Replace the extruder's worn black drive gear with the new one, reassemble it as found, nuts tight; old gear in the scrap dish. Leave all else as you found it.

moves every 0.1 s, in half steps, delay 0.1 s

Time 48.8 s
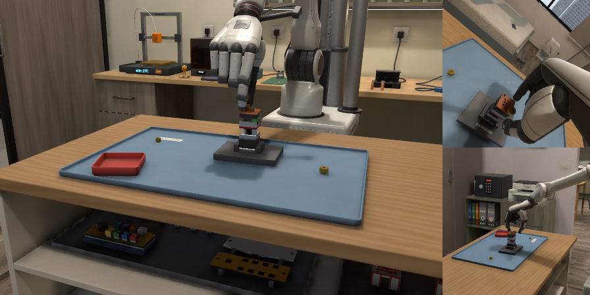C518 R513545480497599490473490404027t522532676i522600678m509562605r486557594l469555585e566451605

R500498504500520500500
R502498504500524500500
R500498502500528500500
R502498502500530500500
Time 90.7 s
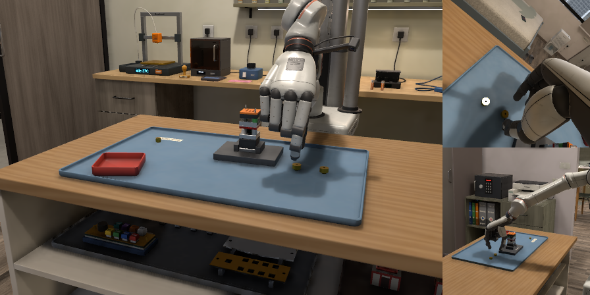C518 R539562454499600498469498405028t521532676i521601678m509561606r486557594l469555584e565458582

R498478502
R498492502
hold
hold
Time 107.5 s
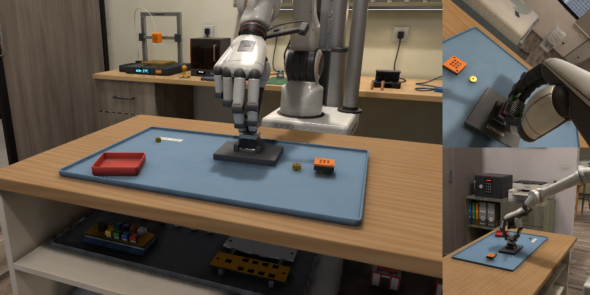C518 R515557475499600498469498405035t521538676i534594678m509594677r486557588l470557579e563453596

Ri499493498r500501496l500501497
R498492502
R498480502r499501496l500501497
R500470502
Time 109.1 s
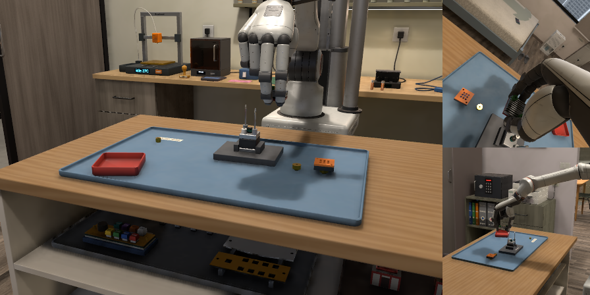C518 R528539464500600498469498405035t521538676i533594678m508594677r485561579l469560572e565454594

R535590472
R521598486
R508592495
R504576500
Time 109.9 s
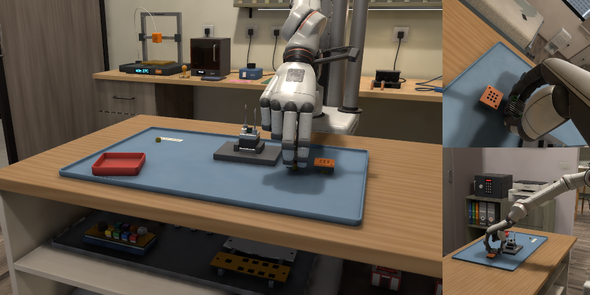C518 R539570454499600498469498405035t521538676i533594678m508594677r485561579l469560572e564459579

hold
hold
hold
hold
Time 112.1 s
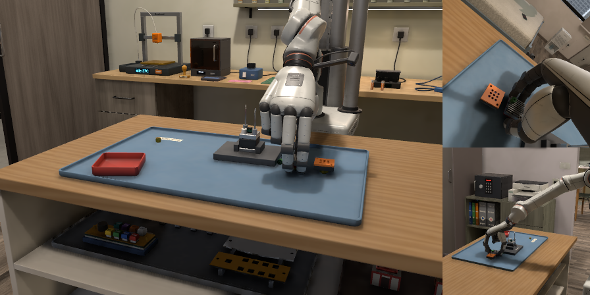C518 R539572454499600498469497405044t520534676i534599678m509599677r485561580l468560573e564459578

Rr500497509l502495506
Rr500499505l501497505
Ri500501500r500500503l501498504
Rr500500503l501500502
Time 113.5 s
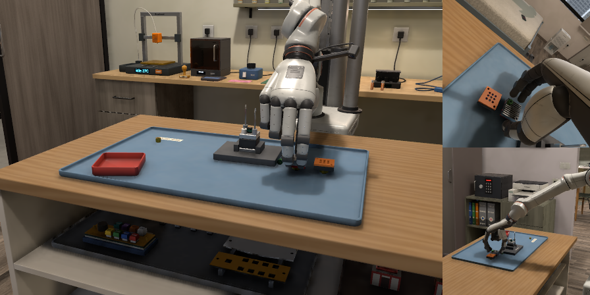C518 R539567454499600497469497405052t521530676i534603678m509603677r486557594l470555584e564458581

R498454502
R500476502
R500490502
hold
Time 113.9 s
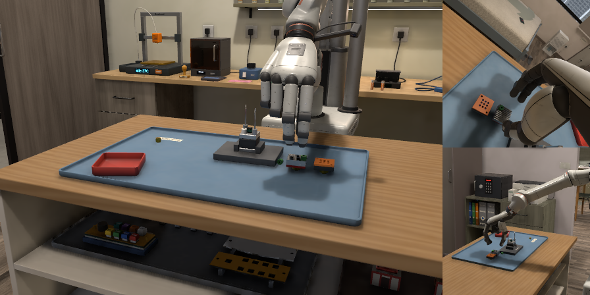C518 R539556454499600497469497405052t521530676i534603678m509603677r486557594l470555584e565457584

hold
hold
Rt500497501i499505501m500497499
Rt500485503i497518503m499479486
Rt500470502i494528502m498466463
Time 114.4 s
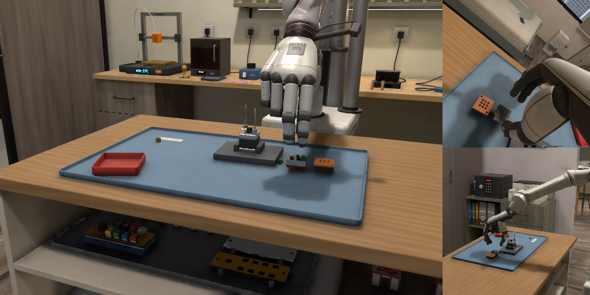C518 R539557454499600497469497405055t521527677i533607679m509600676r486557594l470555584e565457584

Rt502468500i493534498m500465443
Rt501471496i493526496m500483448
Rm502495470
Ri496505498m501499489
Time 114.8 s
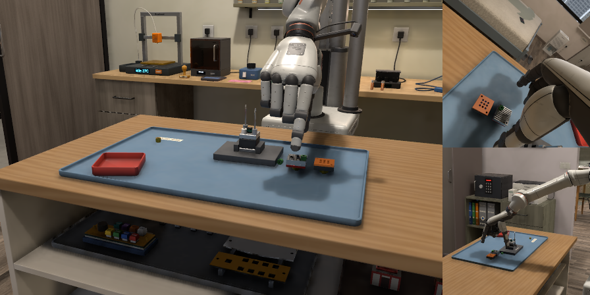C518 R539557454499600498469497405094t522489677i525646677m508562612r486557594l470555584e565457584

Rm500500496
R500496502t500506501i499499500m500500498
R498484502500494500500t500512502i499493502
R496470504500488500500t499516501i499488502
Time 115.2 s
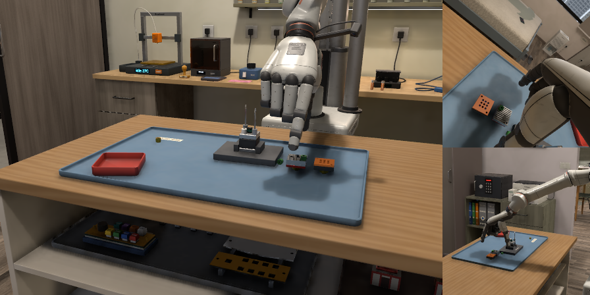C518 R539556454499600498470498405095t522489676i522647676m508562606r486557594l470555584e565457584

R489458509500480500500t499512500i499485501
R478450516500472500500t500510500i500488500
R465452526502468498500t500511500i500490500
R453462533502464498500t500513500i500489500
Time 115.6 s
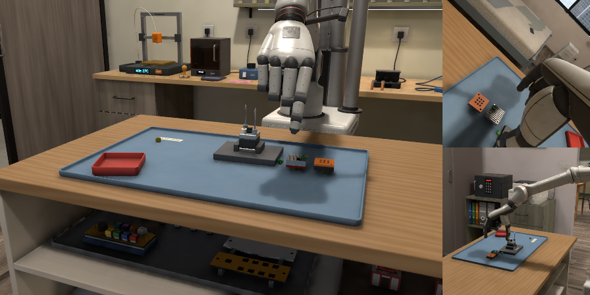C518 R537549456499600498483498401072t521504677i521631678m509562606r486557594l470555584e564456587

R448478536502464500500t500511500i500489500
R446488538502464500500t500509499i500489500
R444496540502464498500t500508494i500488492
R442500538502466498500t500509486i500488486
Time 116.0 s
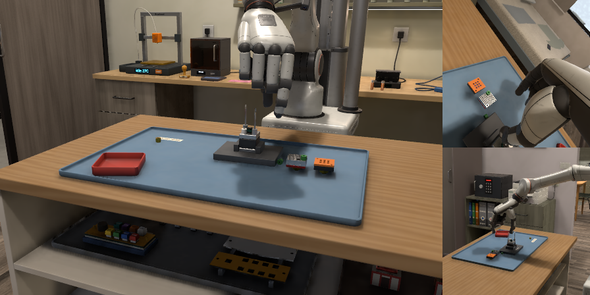C518 R525543464499600499514499401048t521519676i521615678m509562606r486557594l470555584e560456589

R444506538504466500500t501508485i502489480
R446512538504466500500t500503492i502490487
R459532529504474500500t502506491i502490494
R478556516504484500500t502510493i501490499
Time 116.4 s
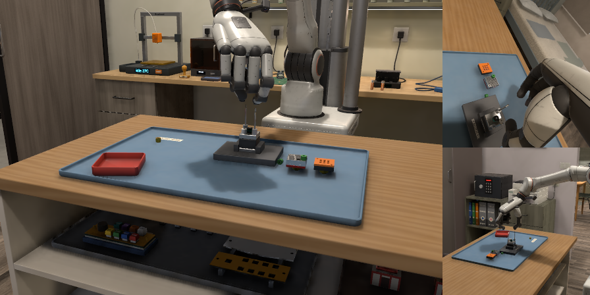C518 R514545471499600500537500407031t522529662i523600658m509562606r486557594l470555584e552458586

R493560509502492500500t502512494i501494499
R498548504i501494499
R500526504i501495500
R500510502
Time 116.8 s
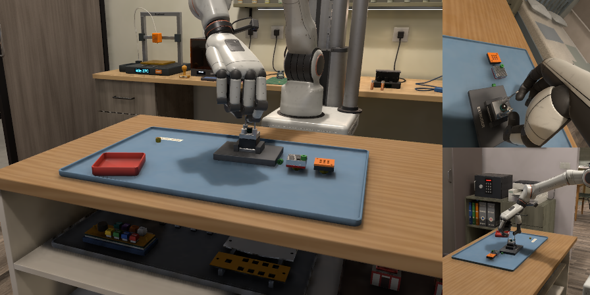C518 R511556473499600501544501410015t524540654i525591657m509562605r486557594l470555584e548461582

R500498502500500500500t500501500i500498500
R500498502t500502500
Rt500503500
Rt500500499i500499499
Rt500502499i500496498m500500498r500500498l500500499
Rt500502501i499500500m500501500r500500499l500500501
Rt500503500i500498499m500500499l500500499
Rt500501501i500501501m500500502r500500501l500500501
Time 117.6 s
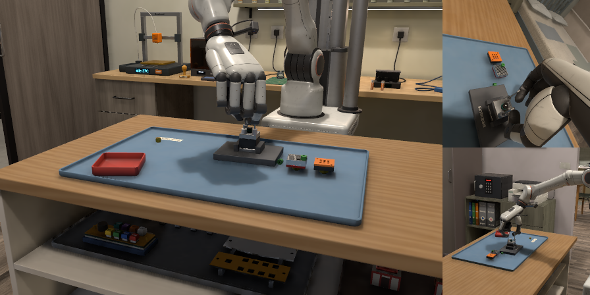C518 R511558473499600501544501410008t524544654i525586656m509562604r486557593l470555584e548461582

Rm500500501
hold
R500506502l501500500
R500516504
R500520504
R500518504
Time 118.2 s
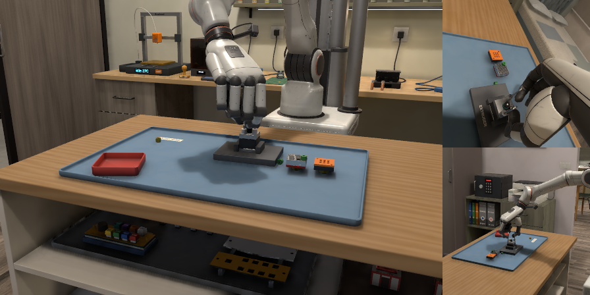C518 R511560474499600501544501410007t524546655i525587657m509562605r486557594l470555585e548461581

R500516502
R500512502
R502506502
hold
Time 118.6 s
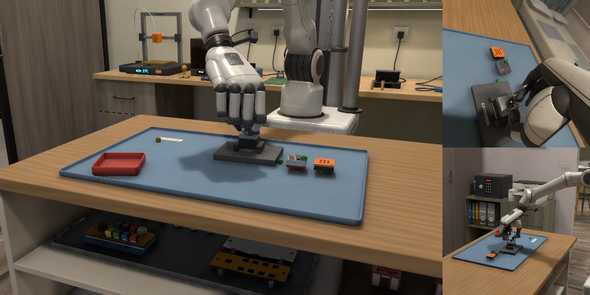C518 R511563474499600501544501410007t524546655i525587657m509562605r486557594l470555585e547462580

hold
Rt500501500i500499500
Rt500505500i500495500
hold
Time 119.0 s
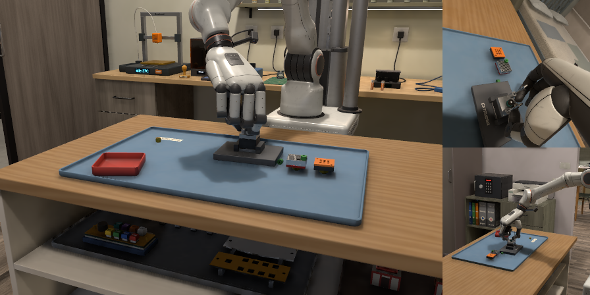C518 R511563474499600501544501410006t524546655i525587657m509562605r486557594l470555585e547462580

R500500502t500504500i500495500
Rt501503500i501495500
Rt501503500i501495500
Rt500500499i500498499
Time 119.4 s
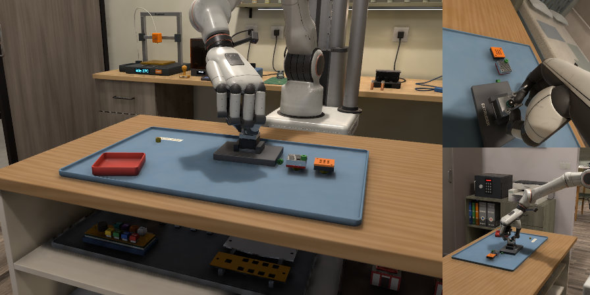C518 R511563474500600501544501410000t524551655i526581657m509562605r486557594l470555585e547462580

Rt501504497i501496497m500500497r500501496l500501497
Rt501507495i501493495m500500495r500500496l501500496
R500498502t501508496r500500496l501501496
Ri501493497m500500495r500500496l501501496
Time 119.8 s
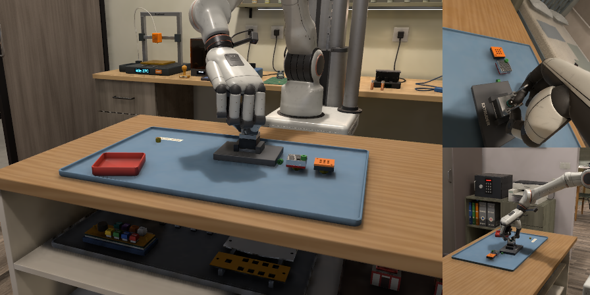C518 R511564474499600501544501410000t524552654i526580656m509562602r486557591l470556582e547462580

Rt501504499i501495499m500500496r500500496
Rt500502500i500497500m500500496r500501496l500501497
Ri500497499m500500496r500501496l500501497
Rm500500496r500501496l500501497
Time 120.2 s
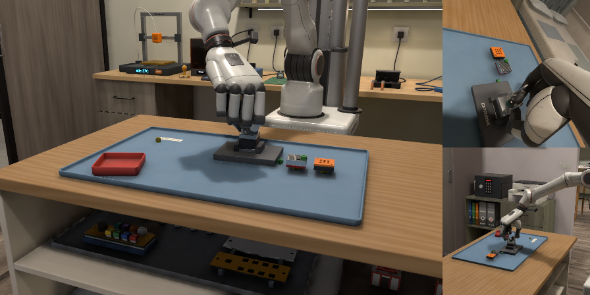C518 R511563474499600501544501410000t524551654i526580657m509562596r486558585l470557577e547462580

R500500502m500500496r500501497l500501497
hold
Rm500502498r499502498l500501498
hold
hold
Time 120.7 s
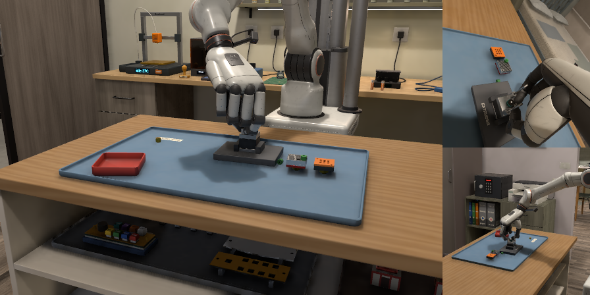C518 R511564474499600501544501410000t524551654i526580656m509563591r486560581l469559573e547462580

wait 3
Rt501504498i501496498r500501499
Rt501505498m500500499
Rt500503499i500497499
hold
hold
R500494502i501496498
R500488502t501505498
R500482502t501503499i501497498
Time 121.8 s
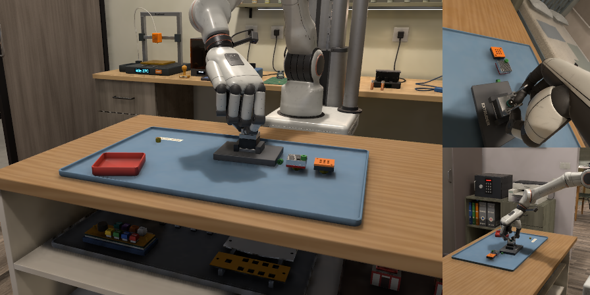C518 R511563474499600501544501410000t524551654i526580657m509564590r486561580l469559573e547462580

R500480502t500503499
R500476502
R500468502
R502448502
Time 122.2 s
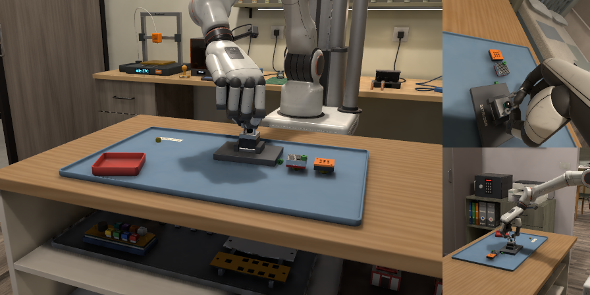C518 R511559474499600501544501410000t524551654i526580656m509564590r486561580l469559573e548461581

R502426502
R526432503500512500500t500504499i500496499
R561458508502526500500
R585478509502532500500t501505498i501495498
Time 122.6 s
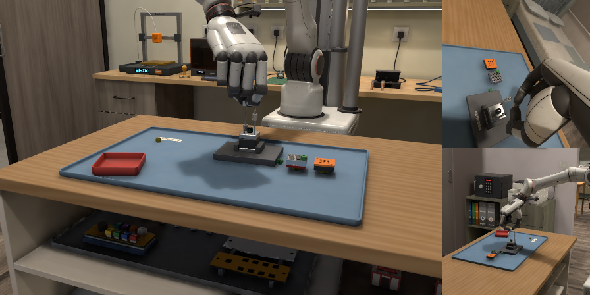C518 R513546474499600501541501409000t524551655i526580656m509564590r486561580l469559573e552458586

R590492511500532502500t501506497i501494497
R588510511500534500500t501507497i501493496
R581526509500534500500
R569548509500534500500t501508497i502492496
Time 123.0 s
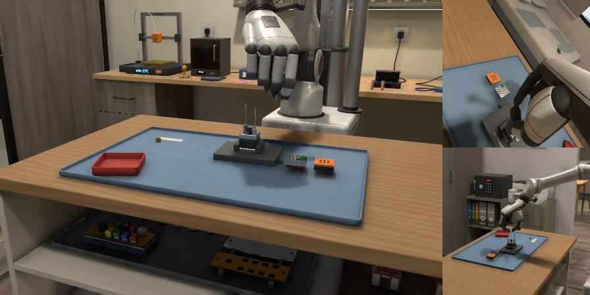C518 R532545475500600502516502401000t525552654i526580657m509564590r486561580l469559573e563453597

R553566506498534500500m500500499
R535574506498532500500t501508497i502491496r500501499
R521572504500530500500l500500499
R512570503500528500500
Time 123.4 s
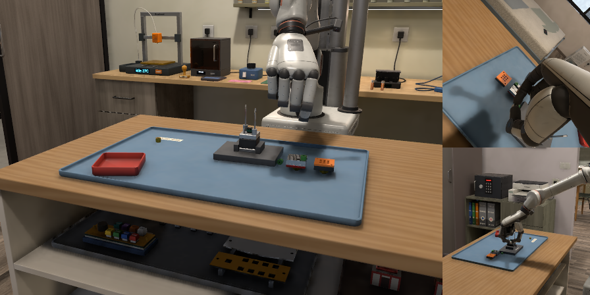C518 R544558476500600502491502400000t525552654i527579657m509564589r486561580l469559573e568452600

R506568503500526500500
R502560504500522500500
R502542502498514500500
R500526502
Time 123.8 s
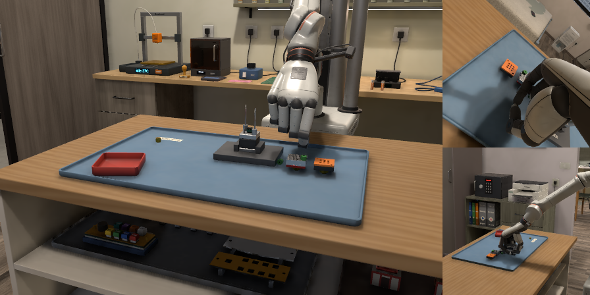C518 R546573477501600502472503404000t525552654i527579657m509564589r486561579l468559572e568453595

R498516502500502502500
R498512502
hold
hold
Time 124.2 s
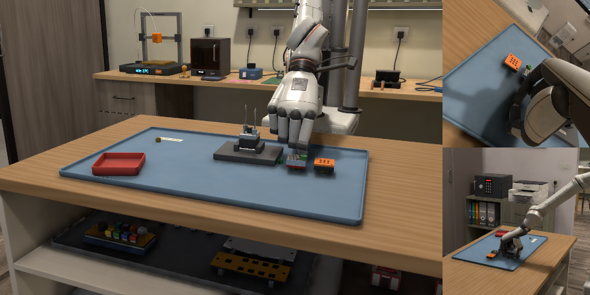C518 R546578477500600502469502405000t525552654i527579657m509564589r486561579l468559572e567454592

hold
hold
hold
R498500502
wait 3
Rt500504498i500495497
Rt500500501i500499500
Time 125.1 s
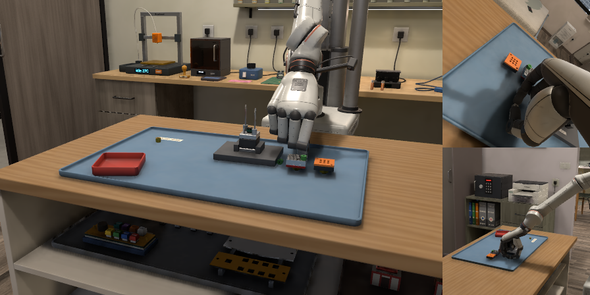C518 R546578477500600502469502405000t525552654i527579657m509564589r486561579l468559572e567454592

Rt500499500i500501500
Rt500499500i500502500
Rt500498499i500502499
Rt500497500i500503500
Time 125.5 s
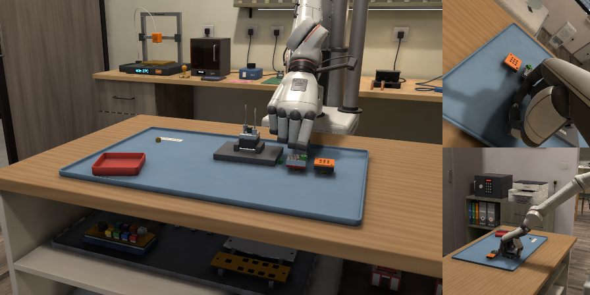C518 R546578477500600502469502405001t525550655i526581657m509564589r486561579l468559572e567454592

Rt500494500i499507500m500499506r500497504l501498505
Rt500496500i499506500m500499508r500496505
Rt500498500i499505500m500501510r500497509l501497508
Rm500500509r500500506l501499505
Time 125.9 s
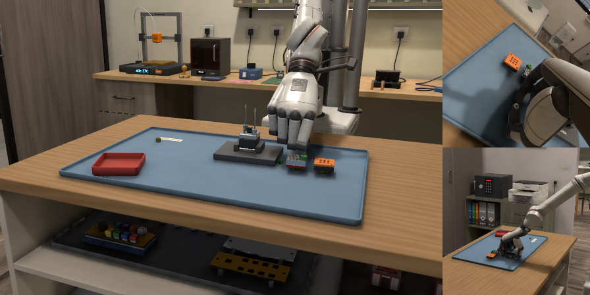C518 R546578477500600502469502405008t525545655i525587656m509563596r486558584l469557576e567454592

Rt500501500m500499507r500500504l500500504
Rm499500503r500500503l501500502
Rm499500502r500499504l501500502
Rm500500502r500500503l501500502
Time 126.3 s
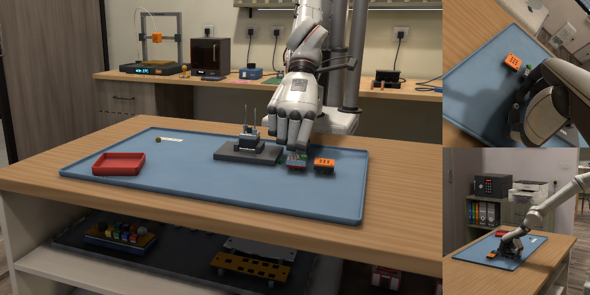C518 R546578477500600502469502405008t525546655i525589656m509562603r486557590l469556582e567454592

Ri499499500r500500503l500500502
Ri499499501l500499502
hold
R498490502
R498478502i500499500
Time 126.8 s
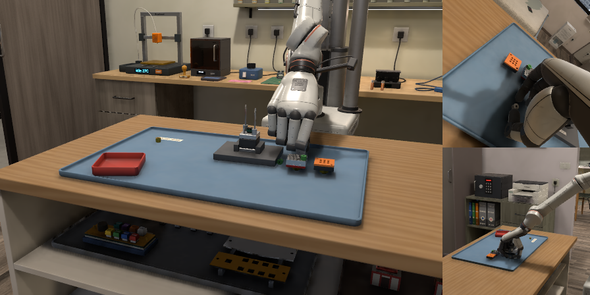C518 R546578477500600502469502405008t525546655i525588657m509562605r486557594l469555585e567454592

R498454502
R500430502500502502500i500499499
R496414500500504504500
R490404499501504508500
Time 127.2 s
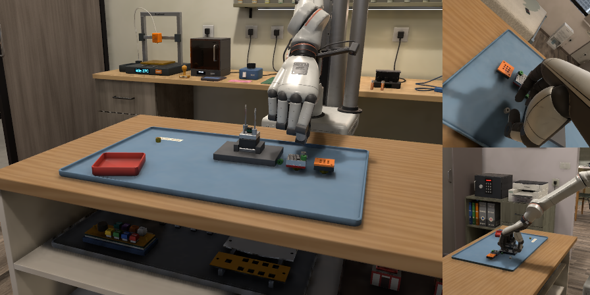C518 R546566477499600502468501405007t525546655i525588657m509562605r486557594l469555585e568453597

R476406501503506510500
R460412500503506508500
R438432499503506508500
R417458497503506510500
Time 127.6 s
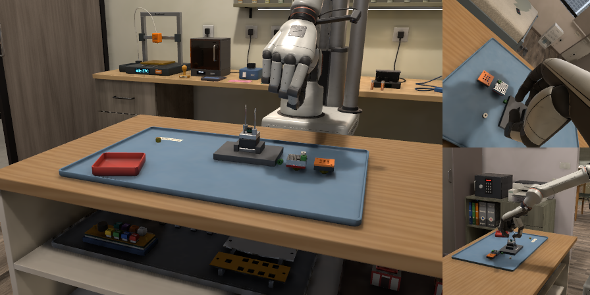C518 R540549477494600503465500407007t525546655i525588657m509562605r486557594l469555585e570451604

R407486498503506510500
R401502499501506510500
R422526500501506510500
R454554501
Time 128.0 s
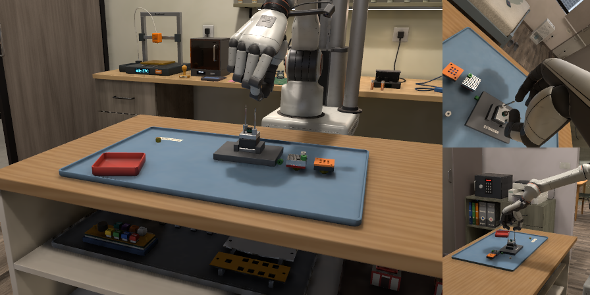C518 R518545476487599505460499408007t525546655i525588657m509562605r486557594l469555585e567452601

R480564500
R492554501
R500532502
hold
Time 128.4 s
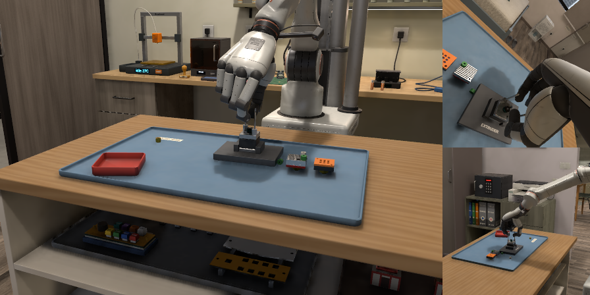C518 R514556476486599506459499409007t525546655i525588657m509562605r486557594l469555585e565453595

hold
hold
hold
R500510502500500502500
R502520504
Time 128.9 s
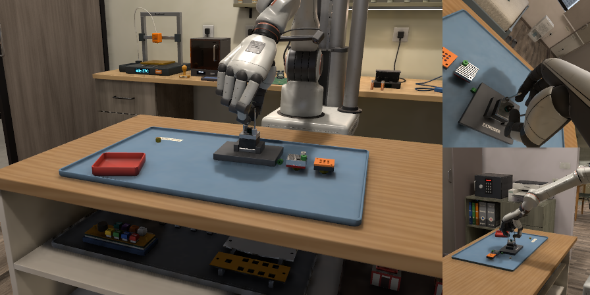C518 R514557476485599505459499409007t525546655i525588657m509562605r486557594l469555585e564453595

R502522504500502500500
R500516502
R498514500
R498510502
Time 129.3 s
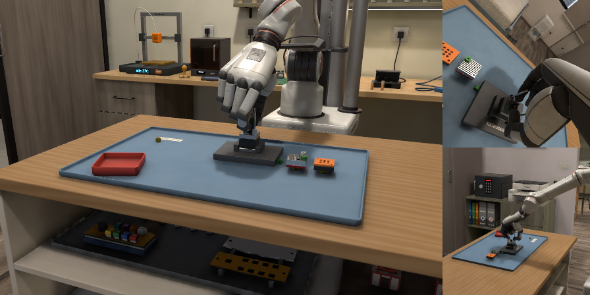C518 R514562476485599506458499409007t525546655i525588657m509562605r486557594l469555585e564454593

R500504502
hold
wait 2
Rt500504500i501496500
hold
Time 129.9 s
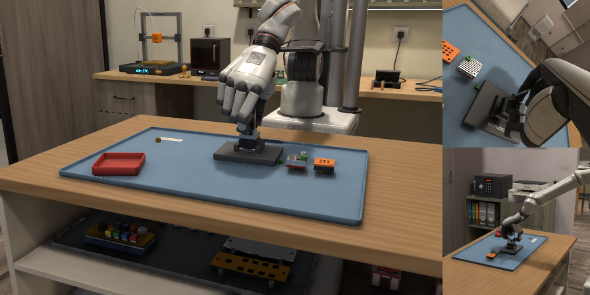C518 R514563476485599505458498409007t525546655i525587656m509562605r486557594l469555585e564454593

Rt500504500i501496500
Rt500503500i500496501
Rt500498500i500496501
Ri500496501
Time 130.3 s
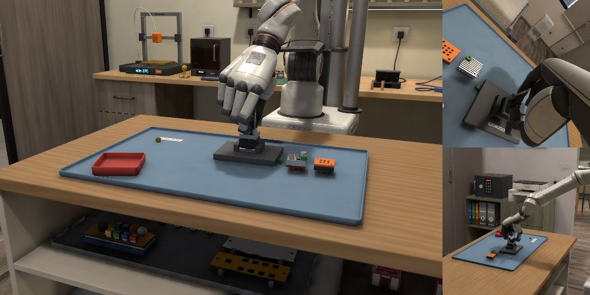C518 R514563476485599505458499409001t525550655i526583656m509562605r486557594l469555585e564454593

Rt500503498i500499499r500500499l501500499
R498504504t501509496i501494496m500500496r500500496l501501497
Rt501514494i502490494l501501496
R500500502i502489495m500500495r500500496l501501496
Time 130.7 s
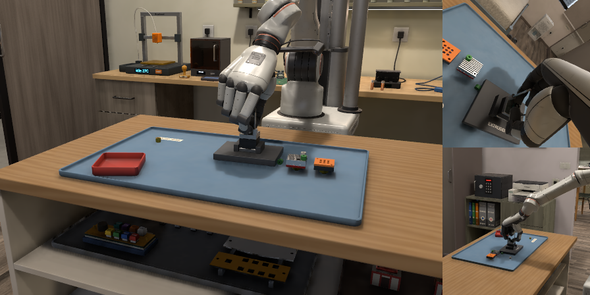C518 R514563476485599506458499409000t525551654i526580655m509562603r486557591l470556583e564454593

Rt501512495i502489495m500500495r500500496l501501496
R498500502r500500496
R498502502t502511496i502490496m500500496r500501496l500501497
Rt502512495i502489495m500500496r499501496l500501497
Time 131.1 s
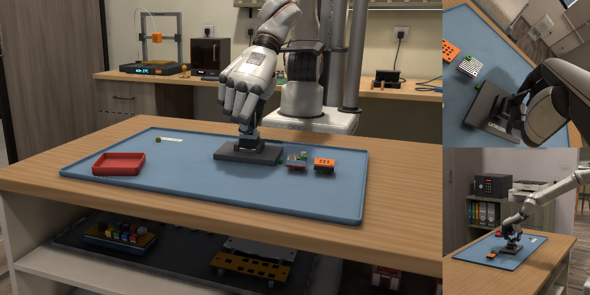C518 R514563476485599506458499409000t524552653i527580655m509562597r486557587l470557578e564454593

Rm500500496r499501496l500501497
Rm500500496r499501496l500501497
Rm500500496r500501497l500501497
hold
